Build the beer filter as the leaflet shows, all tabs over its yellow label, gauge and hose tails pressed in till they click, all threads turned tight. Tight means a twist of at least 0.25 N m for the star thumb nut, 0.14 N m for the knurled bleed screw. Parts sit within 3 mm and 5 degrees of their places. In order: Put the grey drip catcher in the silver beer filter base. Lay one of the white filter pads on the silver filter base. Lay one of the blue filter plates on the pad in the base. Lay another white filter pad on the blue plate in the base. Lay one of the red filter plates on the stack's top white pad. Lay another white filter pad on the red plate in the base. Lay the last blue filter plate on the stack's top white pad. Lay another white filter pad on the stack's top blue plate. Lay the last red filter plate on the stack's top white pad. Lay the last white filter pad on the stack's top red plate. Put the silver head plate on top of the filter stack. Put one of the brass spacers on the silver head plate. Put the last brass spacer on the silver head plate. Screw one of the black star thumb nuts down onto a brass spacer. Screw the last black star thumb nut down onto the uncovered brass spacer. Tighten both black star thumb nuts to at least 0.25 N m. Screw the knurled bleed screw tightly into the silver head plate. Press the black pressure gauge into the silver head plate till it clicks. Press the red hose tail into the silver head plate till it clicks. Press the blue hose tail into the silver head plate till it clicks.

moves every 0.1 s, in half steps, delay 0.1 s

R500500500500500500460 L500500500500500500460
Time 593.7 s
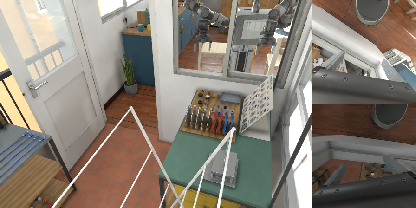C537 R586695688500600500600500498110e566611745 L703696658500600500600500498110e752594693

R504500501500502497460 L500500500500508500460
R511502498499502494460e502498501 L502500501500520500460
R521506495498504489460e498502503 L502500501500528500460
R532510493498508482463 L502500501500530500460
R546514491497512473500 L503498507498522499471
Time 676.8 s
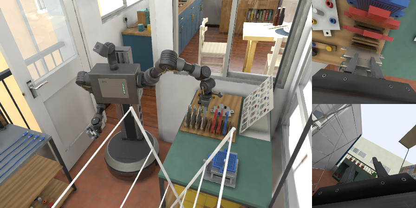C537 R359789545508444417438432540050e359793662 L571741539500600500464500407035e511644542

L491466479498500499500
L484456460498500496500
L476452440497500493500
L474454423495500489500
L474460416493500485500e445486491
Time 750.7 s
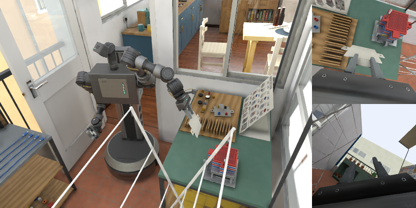C537 R359789545508444417438432540050e359793662 L544717501547586482464500407035e457637543

L517476427485500465500
L519474428485500465500
L518474429486500464500
L518474429486500464500
L517478431486500464500
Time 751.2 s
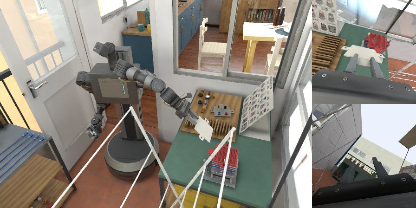C537 R359789545508444417438432540050e359793662 L549710479574561472464500407035e444653531

L520484433485500465500e480564462
L526498438485502465500e491572457
L535514444486502464500e500586451
L544532448486500464500
L548546453485500465500
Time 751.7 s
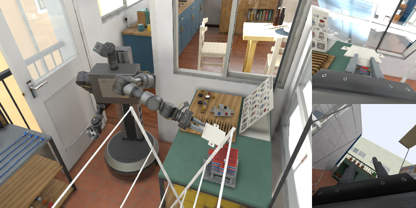C537 R359789545508444417438432540050e359793662 L556710464588533466464500407035e442669522

L550550457485500465500
L546548462487500466500
L536542469490500473500
L525534478492500480500
L514520490
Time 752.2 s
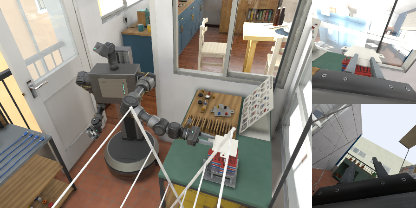C537 R359789545508445417438432540050e359793662 L567722453593504464464500407035e450699510

L507512497498500496500
hold
L500502500
L500502500
hold
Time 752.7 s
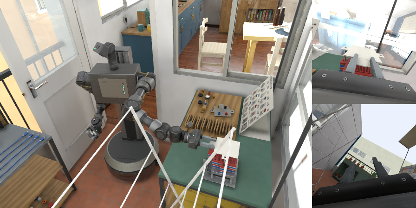C537 R359789545508444417438432540050e359793662 L569724452593500464464500407035e452705509

hold
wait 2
L500500500501500498500
L501502498
L501504498500500497500
L501504498
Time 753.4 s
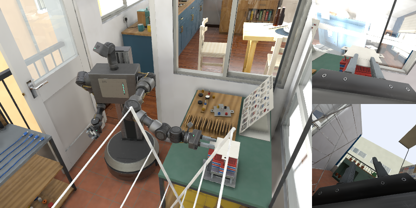C537 R359789545508444417438432540050e359793662 L569725452593499464464500407035e453706509

L500506500
L500506500
L500514500
L500522500
L500534500
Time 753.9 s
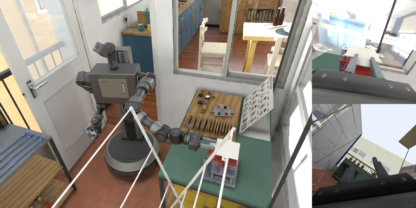C537 R359789545508444417438432540050e359793662 L569728452593499464464500407035e453709508

L500540500
L502540501e508522499
L502534501
L500522500
L499512502
